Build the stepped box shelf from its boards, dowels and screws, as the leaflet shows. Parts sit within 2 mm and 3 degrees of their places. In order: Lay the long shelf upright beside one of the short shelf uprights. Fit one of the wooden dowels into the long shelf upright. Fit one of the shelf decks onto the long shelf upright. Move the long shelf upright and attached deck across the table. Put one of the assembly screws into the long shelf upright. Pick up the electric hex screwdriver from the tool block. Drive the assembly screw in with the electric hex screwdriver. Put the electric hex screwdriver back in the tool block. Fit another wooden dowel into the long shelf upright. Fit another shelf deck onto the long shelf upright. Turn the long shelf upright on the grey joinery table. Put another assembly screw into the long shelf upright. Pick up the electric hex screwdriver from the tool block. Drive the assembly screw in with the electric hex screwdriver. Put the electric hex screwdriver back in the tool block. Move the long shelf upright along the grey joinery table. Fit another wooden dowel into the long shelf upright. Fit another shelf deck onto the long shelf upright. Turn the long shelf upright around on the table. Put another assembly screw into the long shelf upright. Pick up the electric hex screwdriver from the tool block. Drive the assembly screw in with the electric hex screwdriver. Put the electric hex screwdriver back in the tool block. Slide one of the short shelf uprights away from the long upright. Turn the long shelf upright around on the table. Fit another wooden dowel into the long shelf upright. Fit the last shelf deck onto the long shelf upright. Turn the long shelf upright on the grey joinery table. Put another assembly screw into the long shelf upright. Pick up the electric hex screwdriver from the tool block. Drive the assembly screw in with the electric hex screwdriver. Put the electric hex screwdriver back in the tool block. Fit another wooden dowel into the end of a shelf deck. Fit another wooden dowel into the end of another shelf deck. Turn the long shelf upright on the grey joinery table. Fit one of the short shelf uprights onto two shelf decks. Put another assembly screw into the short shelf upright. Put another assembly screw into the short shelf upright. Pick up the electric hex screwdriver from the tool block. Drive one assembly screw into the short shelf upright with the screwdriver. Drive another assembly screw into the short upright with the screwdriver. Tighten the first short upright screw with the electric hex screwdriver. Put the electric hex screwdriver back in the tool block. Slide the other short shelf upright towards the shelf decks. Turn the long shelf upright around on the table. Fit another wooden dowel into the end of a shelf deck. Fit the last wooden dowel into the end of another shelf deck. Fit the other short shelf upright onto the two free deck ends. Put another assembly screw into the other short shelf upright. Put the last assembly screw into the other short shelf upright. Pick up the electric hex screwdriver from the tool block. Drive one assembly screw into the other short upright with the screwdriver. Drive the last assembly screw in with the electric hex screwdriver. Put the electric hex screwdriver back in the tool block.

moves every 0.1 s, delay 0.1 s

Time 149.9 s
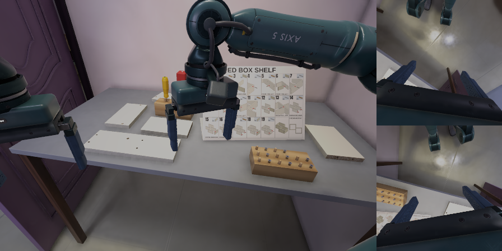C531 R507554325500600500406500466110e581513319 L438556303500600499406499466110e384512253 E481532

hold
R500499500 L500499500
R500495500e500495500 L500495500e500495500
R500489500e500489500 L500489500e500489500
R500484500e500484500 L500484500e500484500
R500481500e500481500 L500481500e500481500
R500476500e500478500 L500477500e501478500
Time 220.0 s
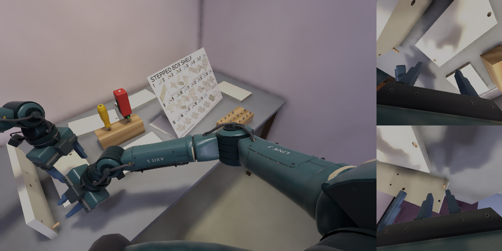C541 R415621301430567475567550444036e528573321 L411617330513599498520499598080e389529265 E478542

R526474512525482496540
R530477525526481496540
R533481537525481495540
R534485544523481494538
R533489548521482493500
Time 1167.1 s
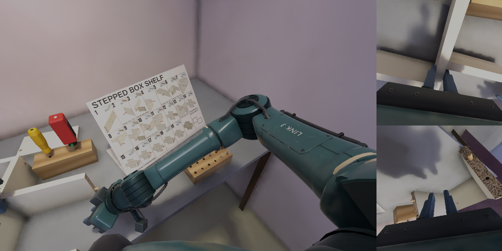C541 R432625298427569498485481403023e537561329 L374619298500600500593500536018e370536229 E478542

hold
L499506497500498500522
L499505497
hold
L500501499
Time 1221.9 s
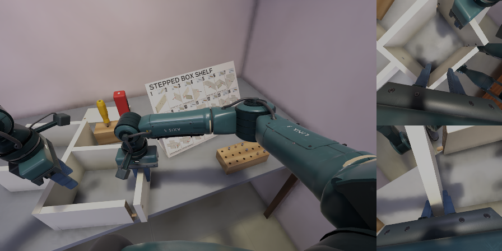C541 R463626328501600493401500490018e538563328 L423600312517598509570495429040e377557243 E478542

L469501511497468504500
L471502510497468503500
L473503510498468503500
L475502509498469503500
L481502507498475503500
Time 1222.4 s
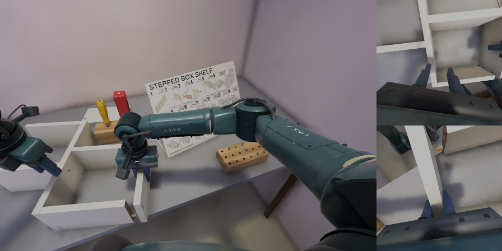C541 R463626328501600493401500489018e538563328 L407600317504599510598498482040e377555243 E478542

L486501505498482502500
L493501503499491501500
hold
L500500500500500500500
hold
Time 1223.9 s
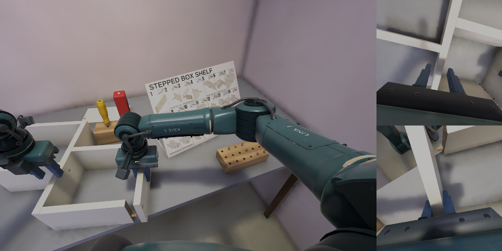C541 R463626328501600493401500489018e538563328 L402612320499600508599500510040e378559245 E478542

L500537500e503510499
L500532500
L500525499
L501514499
L500504500
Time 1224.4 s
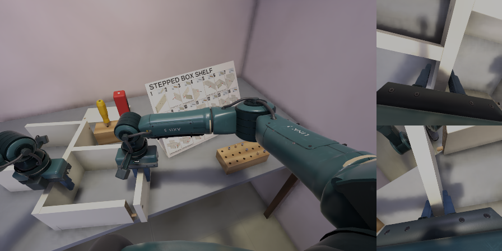C541 R463626328501600493401500489018e538563328 L402629320499600508599500510040e380565244 E478542

hold
hold
L499500500500500500460
hold
L500500500
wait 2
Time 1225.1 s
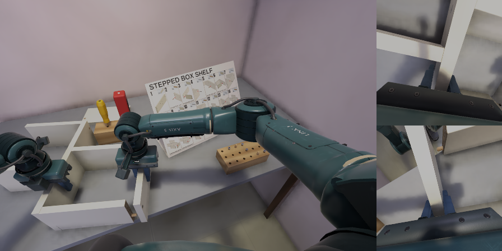C541 R463626328501600493401500489018e538563328 L402629320499600508599500510021e380565244 E478542

hold
hold
hold
hold
R497501500
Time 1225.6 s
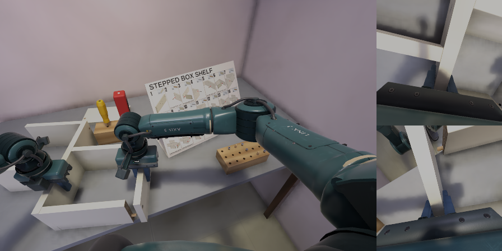C541 R463626328501600493401500489018e538563328 L402629320499600508600500510018e380565244 E478542

R495501499 L500501500
R494501499
R494501500
R494501500500500501500 L501501500
R493501500 L502501500500500499500
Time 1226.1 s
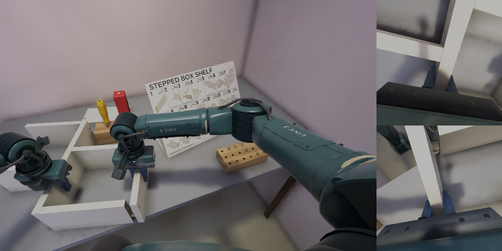C541 R461626328501600493401500489018e536563328 L402629320499600508600500510018e380565245 E478542

R495501501500500501500 L503501500
R496501503
R497501504
R497501504
R497501502 L503501500
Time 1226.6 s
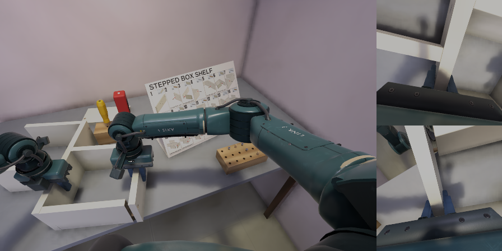C541 R460626328501600493401500489018e534563328 L402629320499600508599500510018e380565245 E478542

R497501500
R498501498
R498501496
R498501494
R498501494
R498501497
R497501499
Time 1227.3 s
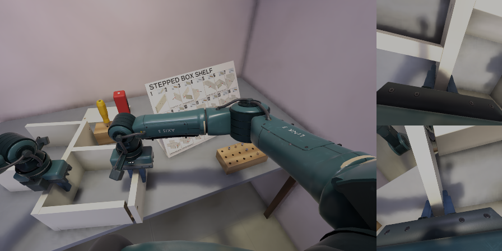C541 R460626327501600493401500490018e535563328 L402629320499600508600500509018e380565244 E478542

R497501501
hold
R496501501500500502500 L505501501500500498500
R494501501500500503500 L506501501500500497500
R492501501500500504500 L508501501500500496500
R490501501 L509501501
R489501501500500505500 L511501502500500495500
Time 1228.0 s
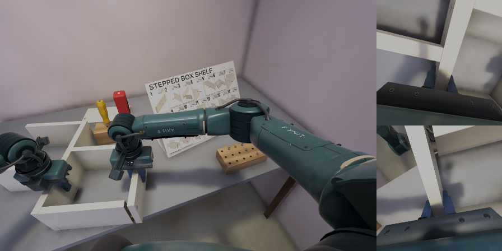C541 R460626327501600493401500490018e534563328 L402629320499600508600500509018e380565245 E478542

R488501500 L512501502500500494500
hold
R489501499500500506500
hold
hold
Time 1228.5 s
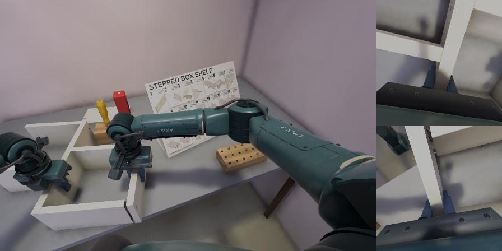C541 R459626327500600493401500490018e534563328 L402629320499600508600500510018e380565245 E478542

R487501499500500506500 L514501502501501493500
R485501499499500508500 L516501502501501492500
R483501499499500509500 L519501502501501490500
R482501498499501509500 L521501503501501489500
R480501498499501510500 L523501503501502488500
R479501498499501511500 L525501503501502487500
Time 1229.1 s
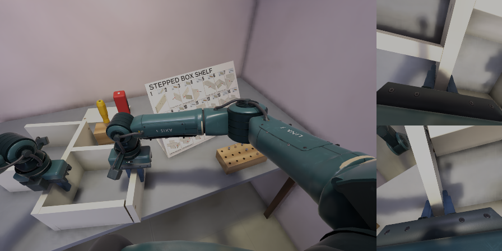C541 R458626328500600493401499490018e533563328 L402629320499600508599500510018e380565245 E478542

hold
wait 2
R484501498499500509500 L520501502501502490500
R488501499500500506500 L516501502501501493500
R493501499500500504500 L511501501500501496500
R497501500500500502500 L506501501500501498500
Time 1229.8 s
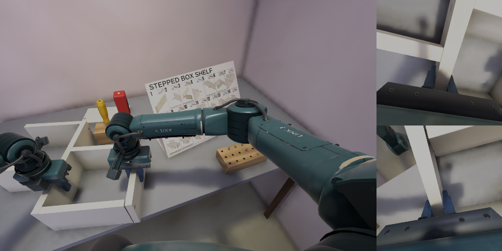C541 R458626327500600493401499490018e533563327 L402629320499600508599500510018e380565244 E478542

R501501500500500499500 L501501500500500501500
R504501500501500497500 L497501500500500503500
R505501500 L496501500
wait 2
R503501500500500498500 L498500500500500502500
R501500500500500499518 L500500500500500501522
L501500500500500500500
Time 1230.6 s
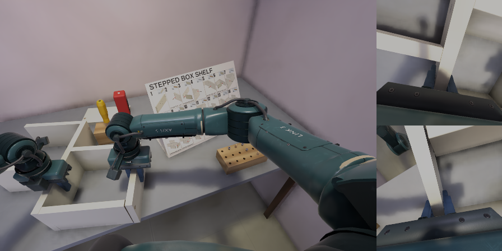C541 R458626327500600493401500490019e533563327 L402629320499600508600500510018e380565244 E478542

hold
hold
hold
hold
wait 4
R500499500 L500497500
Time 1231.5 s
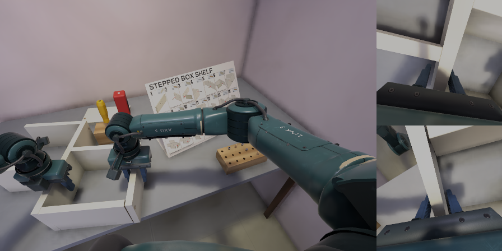C541 R458626327501600493401501490036e533563327 L402629320499600508600500510040e380565244 E478542

R500489500 L500484500
R500477500 L500469500
R500466500 L500455500
R500461500 L500448500
R500466501 L500454501
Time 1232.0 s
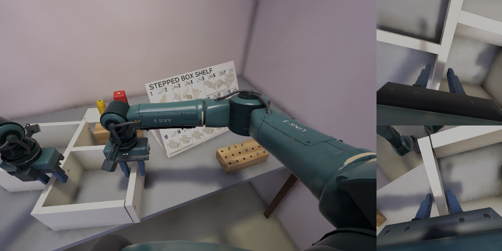C541 R458615327501600493401500490036e534559329 L402614320499600508600500510040e379561244 E478542

R500476501 L500466500
R500488500 L500482500
R500496500
hold
hold
hold
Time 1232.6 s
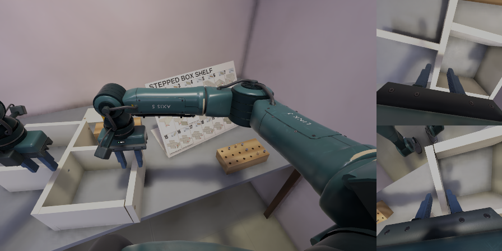C541 R458606327501600493401501490036e534554330 L402601320499600508599500510040e378555245 E478542

hold
L500501500
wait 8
R513495502498504501487
R528490505496508503500
R542487508495511504500e550504505
R550487508493514504500
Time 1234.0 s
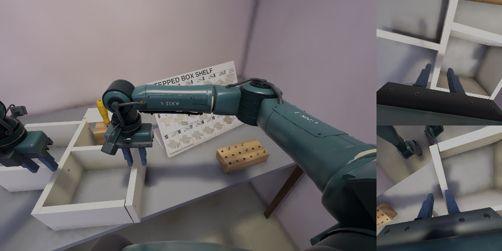C541 R462605328500600491400499494029e541553332 L402602320499600508599500510040e378555245 E478542

R553488509492515505500
R554490510492516505500
R554493511492517505500
R554496512492517505500
R553500513491517505500
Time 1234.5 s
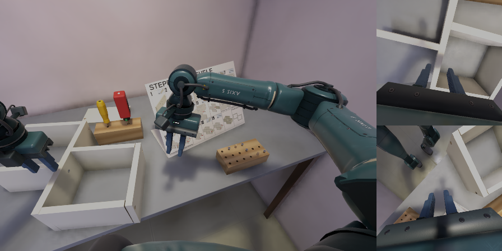C541 R492599334485597480404490525023e574555329 L402602320499600508599500510040e378555245 E478542

R553503514491518506500
R553506514491519506500
R552508515491519506500
R551511516491519506500
R551513516491519506500
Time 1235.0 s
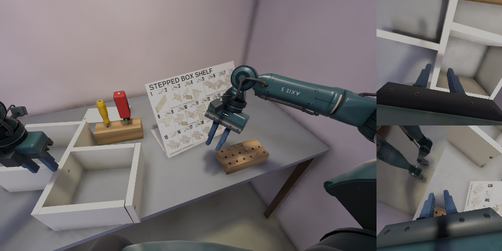C541 R521601342466590472419487557023e602553314 L402602320499600508599500510040e377555245 E478542

R550515517491519506500
R549517518491519506500
R549518518491518505500
R549519518492518505500
R548519518492519506500
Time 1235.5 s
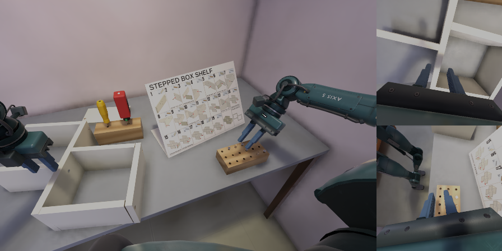C541 R548609352446580473446491584023e614549302 L402602320499600508599500510040e378555245 E478542

R546518517492518506500
R538514514493514504500
R527510511495510503500
R513506506498505501500
hold
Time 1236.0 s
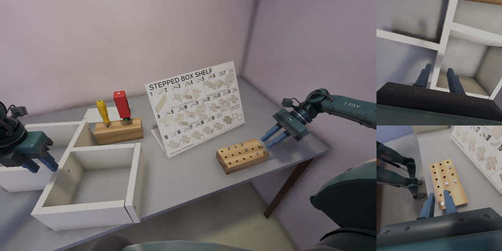C541 R569617360433571480471499596023e614552300 L402602320499600508599500510040e377555245 E478542

hold
R500500500
hold
hold
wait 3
R500509499500501501500
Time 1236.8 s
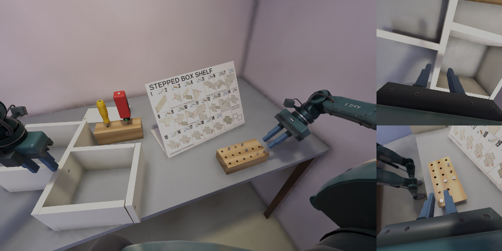C541 R571618361432571481474500596023e614552300 L402602320499600508599500510040e378555245 E478542

R500518499
R500520499
R500515500
R500513500 L500500500
R500512500
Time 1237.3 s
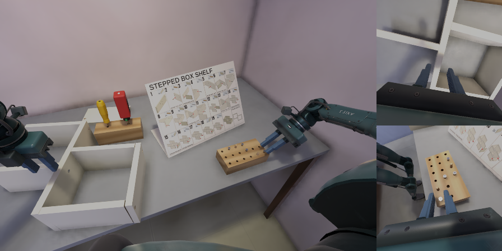C541 R571626360431570482475500597023e613555302 L402602320499600508599500510040e378555245 E478542

R500508500
R500502500
hold
hold
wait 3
R500499501
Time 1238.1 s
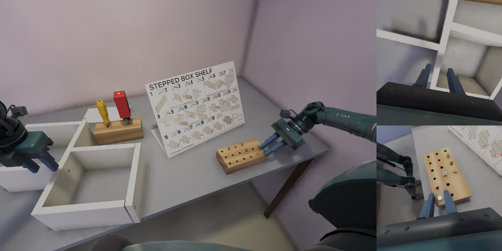C541 R570629360431570482475500597023e612557302 L402602320499600508599500510040e378555245 E478542

hold
hold
hold
R500500500500500500477
hold
hold
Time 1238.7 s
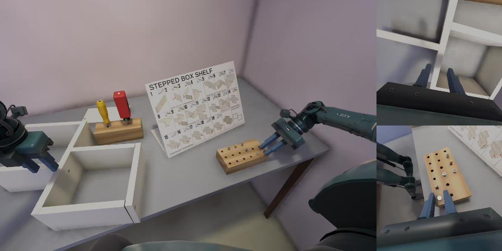C541 R571628361431570482475500597017e612557302 L402602320499600508599500510040e378555245 E478542

hold
hold
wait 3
R500490500
R500479500
R500473500
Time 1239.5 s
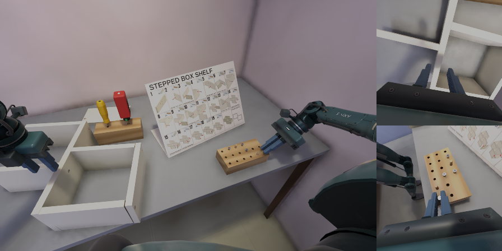C541 R570627360431570482475500597008e612556302 L402602320499600508599500510040e378555245 E478542

R500473499500500501500
R500473500
R500474500
R499484500500500500500
R500494500
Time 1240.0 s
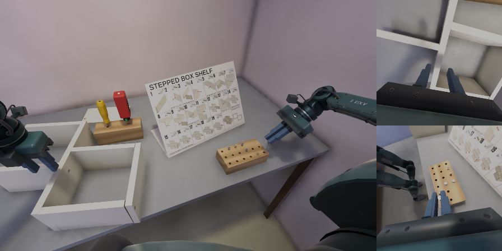C541 R571612361431570482475499597008e616550299 L402602320499600508599500510040e378555245 E478542

hold
hold
R496499504493505498500 L505495496500509500500
R492498508485510496500e490504514 L510489491499519500500
R488497510479513494500 L516486485499526501500
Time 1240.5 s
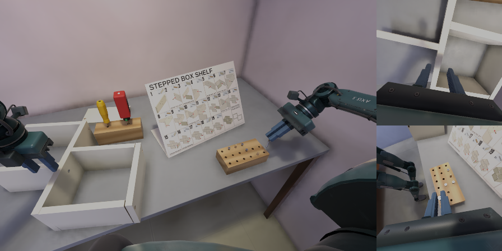C541 R570610361431570481478504597008e616550299 L403601319499600508600500505040e377555245 E478542

R486496510476516493500 L521485481499531501500
R483498506475518491500 L524486479500534500500
R480498503475518490500 L527489478499534500500
R478499499475518489500 L529493477499534500500
R477500496475519489500 L530497478499534501500
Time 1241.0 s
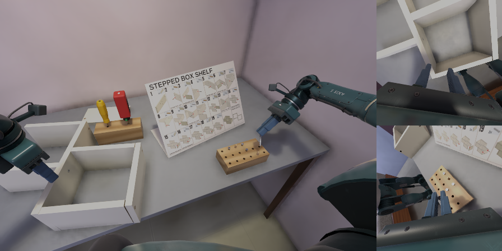C541 R562609365434569470509546588008e608553308 L415594309502600506587501450040e376552242 E478542

R475500493475519489500 L530501481499534501500
R472500490476519488500 L531505485499534500500
R471502486476519487500 L531511489499533500500
R470503483476519487500 L530515493499532500500
R469504481477520487500 L525515498499526500500
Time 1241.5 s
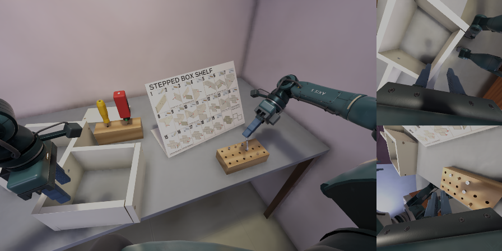C541 R549609361438568462544571554008e604554312 L429595301504600503545501411040e377554246 E478542

R468504480477520487500 L517513500499519500500
R467504478477520486500 L509508501500510500500
R466505476477519486500
R467506475478519486500
R467507474478520485500e495499505 L500500500500500500500
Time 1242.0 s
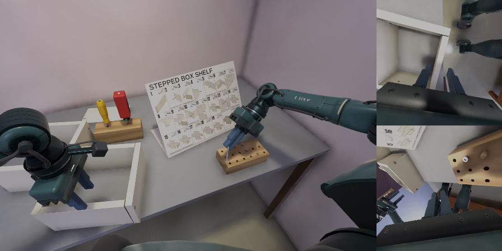C541 R530611349440565454575566495008e603555313 L439601300504600500510500401040e381557251 E478542

R466507473478520485500
R466508473478520485500
R467509473478520485500
R467509474479520485500
R468510474479520485500
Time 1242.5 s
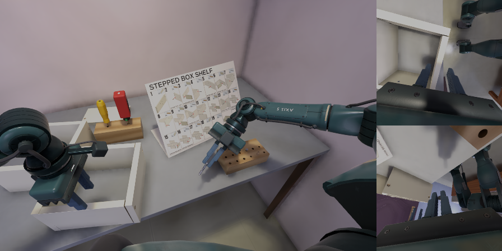C541 R512616334440562450578531446008e599556315 L439601300504600500510500401040e381557251 E478542

R469511474478521485500
R470511476478521485500
R471511478478520485500
R472512479479520485500
R474513480479520486500
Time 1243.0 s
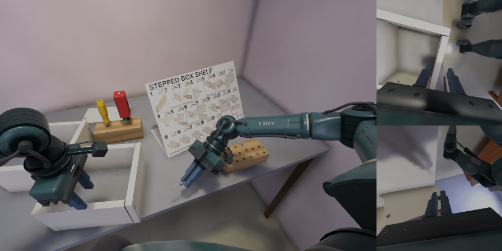C541 R495622320438559448553483417008e592560319 L439601300504600500510500401040e381556251 E478542

R477513484478520486500
R479513487479519487500
R483511490483516489500
R489508492488512492500
R495504496493506496500
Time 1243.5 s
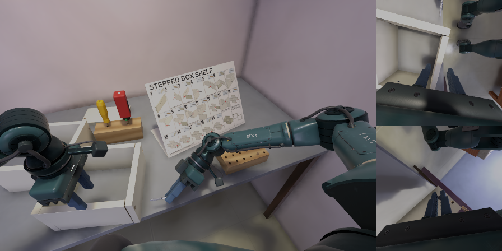C541 R483628312435555448515442420008e584564322 L439601300504600500510500401040e381556251 E478542

hold
hold
hold
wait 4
L499513500
L498527500
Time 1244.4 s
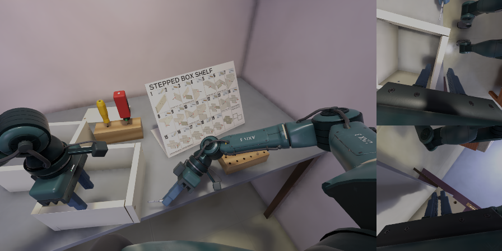C541 R482629311434554448508437423008e583565322 L439601300504600500510500401040e381556251 E478542

L498535500501500501500
L499538500
L500539500
L500538500
L500534500
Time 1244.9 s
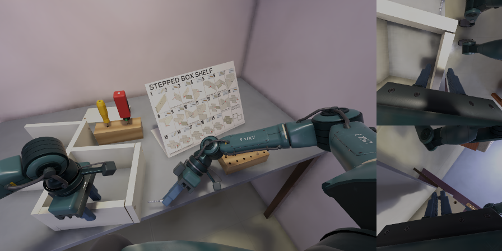C541 R482629311434555448508437423008e583565322 L438619300503600501510501401040e382564248 E478542

L500527499
L500515500
L500505500
hold
hold
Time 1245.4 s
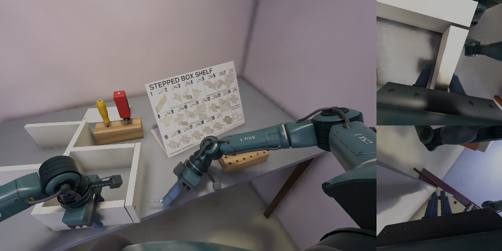C541 R482629311434555448508437423008e583565322 L438631300503600501510501401040e383569247 E478542

hold
hold
hold
L500499500
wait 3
L500500500500500500460
hold
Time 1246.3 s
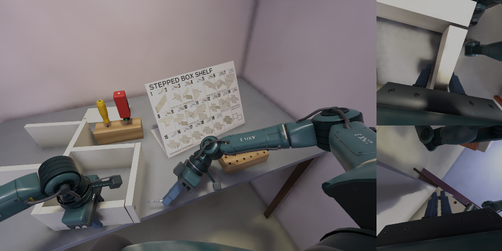C541 R482629311434554448508437423008e583565322 L438630300503600501510501401040e383569247 E478542

hold
hold
hold
L500500500
hold
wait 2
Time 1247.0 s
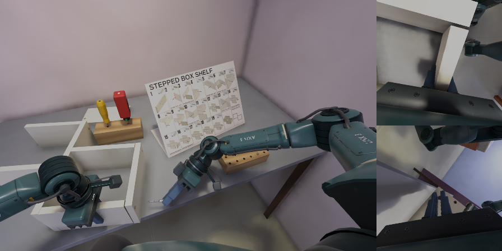C541 R482629311434554448508437423008e583565322 L438630300503600501510501401018e383569247 E478542

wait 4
R497492494
R495485487
R494483485500501499500
R494484486
R492489490500500500500
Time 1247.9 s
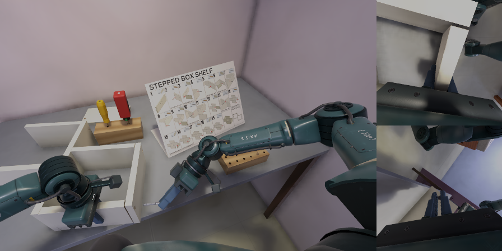C541 R480625306434555449507437423008e584562323 L438630300503600501510501401018e383569247 E478542

R490494495
R490498497
R492500499
R495500500
hold
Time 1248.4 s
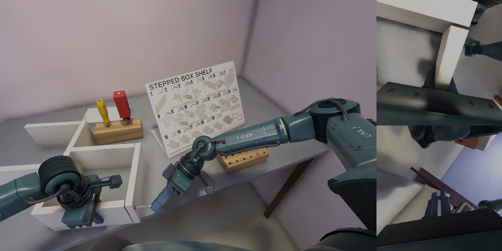C541 R475621303434555449507437423008e581561325 L438630300503600501510501401018e383569247 E478542

hold
R500500500
hold
R498500500
R495500499
R494500499 L501500500
R493500500
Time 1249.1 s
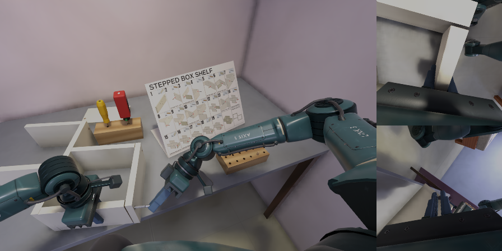C541 R474621303434555449508437423008e579561325 L438630300503600501510501401018e383569247 E478542

R494500500
R495500500 L502500500
R494500500
R494500500
L502500500
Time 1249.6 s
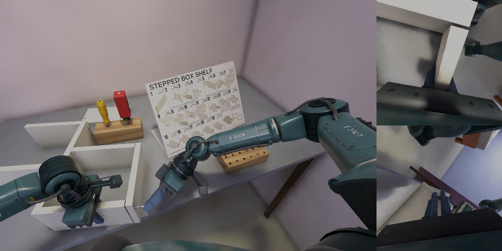C541 R471621303434555449507437423008e576561326 L439630300503600501510501401018e383569247 E478542

R499500500
hold
hold
L501500500
R500500500500500500515 L500500500500500500522
L499500500
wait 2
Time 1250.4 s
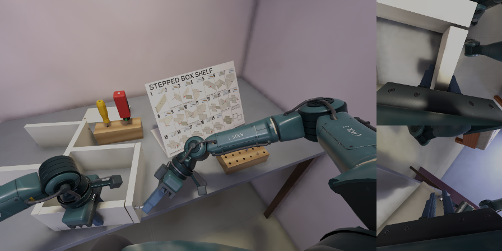C541 R470621303434555448508437423016e575561327 L438630300504600501510501401027e383569247 E478542

L500500500
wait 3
R501500500 L500497500
R508497501 L500484500
R516493502 L500467500
R518485502 L500452500
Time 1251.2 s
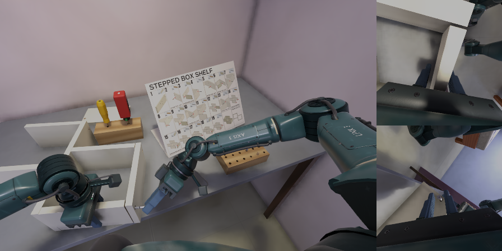C541 R471621303434555449507437423023e577561326 L438628300503600501510501401040e383568247 E478542

R517480501 L500446500
R514481501 L500452500e496477508
R510484501e511488498 L500465500
R505491500e506492499 L500481500
R501497500e502497500
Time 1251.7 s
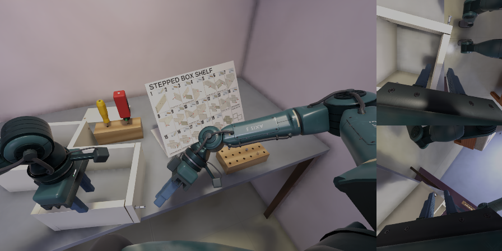C541 R479612304434555449507437423023e586554324 L438603300503600502510501401040e380557250 E478542

hold
hold
R506500506507498504500
R512501513516495508500
R518502519522492511500
